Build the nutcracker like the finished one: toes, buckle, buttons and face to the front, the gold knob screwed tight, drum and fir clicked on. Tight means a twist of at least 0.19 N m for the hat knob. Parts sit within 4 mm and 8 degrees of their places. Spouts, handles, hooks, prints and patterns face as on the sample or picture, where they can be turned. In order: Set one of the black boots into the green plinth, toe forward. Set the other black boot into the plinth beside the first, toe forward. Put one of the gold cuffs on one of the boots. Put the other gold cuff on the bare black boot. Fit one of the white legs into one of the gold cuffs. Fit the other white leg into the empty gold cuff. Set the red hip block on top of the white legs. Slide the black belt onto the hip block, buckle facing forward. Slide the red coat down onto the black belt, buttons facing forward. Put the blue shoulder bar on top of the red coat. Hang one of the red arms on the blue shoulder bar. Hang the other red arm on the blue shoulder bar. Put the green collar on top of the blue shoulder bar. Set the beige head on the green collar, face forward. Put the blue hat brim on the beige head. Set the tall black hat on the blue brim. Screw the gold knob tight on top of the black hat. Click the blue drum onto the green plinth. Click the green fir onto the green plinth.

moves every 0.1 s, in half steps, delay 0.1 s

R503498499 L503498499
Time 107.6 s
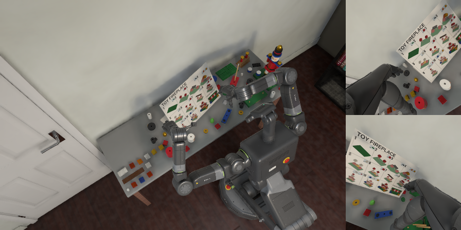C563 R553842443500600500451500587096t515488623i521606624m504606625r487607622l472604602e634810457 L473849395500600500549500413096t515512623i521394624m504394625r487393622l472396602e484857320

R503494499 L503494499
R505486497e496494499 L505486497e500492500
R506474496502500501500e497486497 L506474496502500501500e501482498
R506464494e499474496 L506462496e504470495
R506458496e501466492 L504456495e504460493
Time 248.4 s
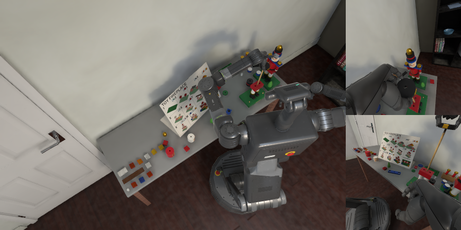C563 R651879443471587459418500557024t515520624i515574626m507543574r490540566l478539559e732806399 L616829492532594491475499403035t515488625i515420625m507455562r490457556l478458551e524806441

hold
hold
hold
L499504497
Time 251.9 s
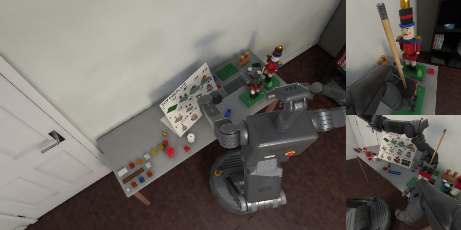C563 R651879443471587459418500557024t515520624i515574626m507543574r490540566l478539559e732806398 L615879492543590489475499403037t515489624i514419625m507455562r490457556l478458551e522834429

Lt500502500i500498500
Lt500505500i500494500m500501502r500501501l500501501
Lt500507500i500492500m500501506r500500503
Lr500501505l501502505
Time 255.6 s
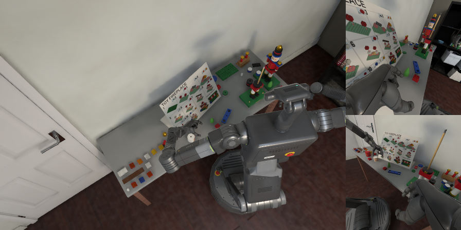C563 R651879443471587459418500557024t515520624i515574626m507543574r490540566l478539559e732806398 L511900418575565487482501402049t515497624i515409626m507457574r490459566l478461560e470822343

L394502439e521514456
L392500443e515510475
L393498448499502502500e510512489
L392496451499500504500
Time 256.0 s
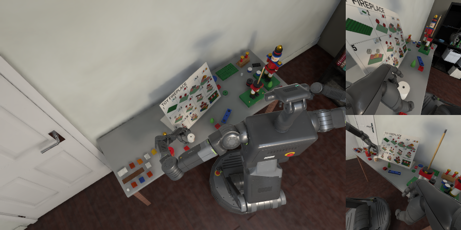C563 R651878443471587459418500557024t515520624i515574626m507543574r490540566l478539559e732806398 L490900405574566487483501402049t515497624i515409626m507457574r490459566l478461560e474824334

L391496455500500506500
L390490457501498509500
L394490456503496511500
L398488458501494517500e487484515
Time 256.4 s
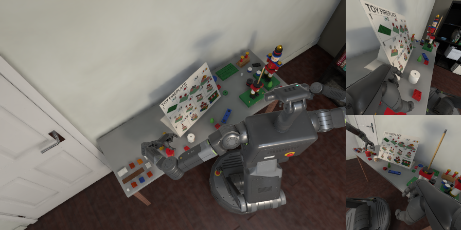C563 R651878443471587459418500557024t515520624i515574626m507543574r490540566l478539559e732806398 L469899396571569489484501401049t515497624i515409626m507457574r490459566l478461560e474825334

L410490462500492519500
L426490469502492520500
L453494478501494515500
L478496489
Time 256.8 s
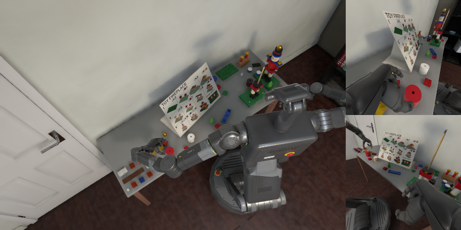C563 R651878443471587459418500557024t515520624i515574626m507543574r490540566l478539559e732806398 L451898388563577494489501401049t515497624i515409626m507457574r490459566l478461560e472823336

hold
hold
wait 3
L504500506
hold
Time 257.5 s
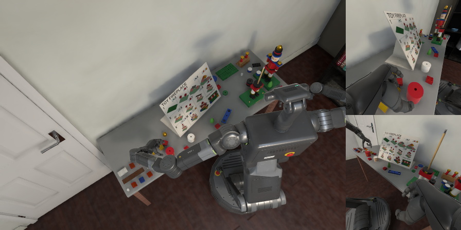C563 R651878443471587459418500557024t515520624i515574626m507543574r490540566l478539559e732806398 L450898387561579494489500401049t515497624i515409626m507457574r490459566l478461560e472822336

L504500506
hold
hold
hold
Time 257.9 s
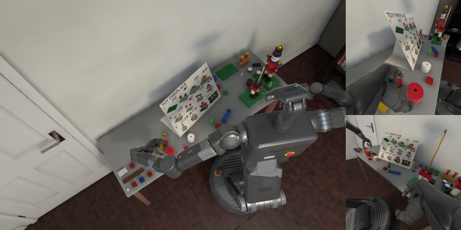C563 R651878443471587459418500557024t515520624i515574626m507543574r490540566l478539559e732806398 L450898388561579494489500401049t515497624i515409626m507457574r490459566l478461560e472822336

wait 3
L522526499500498500500
L541550497
L548558495
L538542500t500496500i500502500
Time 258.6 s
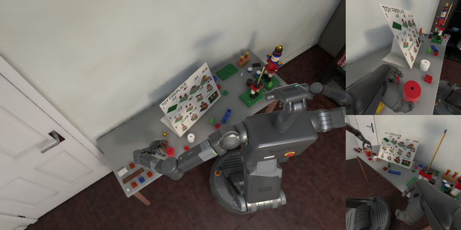C563 R651878443471587459418500557024t515520624i515574626m507543574r490540566l478539559e732806398 L455904387562578494490500400049t515497624i515409626m507457574r490459566l478461560e474825334

L525530500t500494500i500504500
L516518501i500504500
L508510501t500495500i500505500e500498500
Lt500495500i500505500e498496499
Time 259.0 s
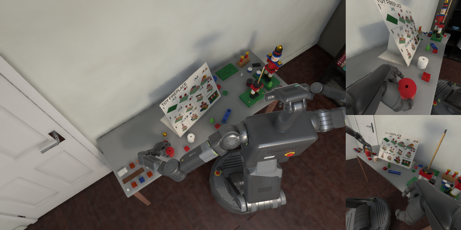C563 R651878443471587459418500557024t515520624i515574626m507543574r490540566l478539559e732806398 L460910387562578494490500400042t515492624i515413626m507457574r490459566l478461560e476829333

L502500501
Lt500496500i500505500
Lt500497500i500505500
Lt500498500i500503500
Lt501490499i501510499m500500498r500500498l501500498
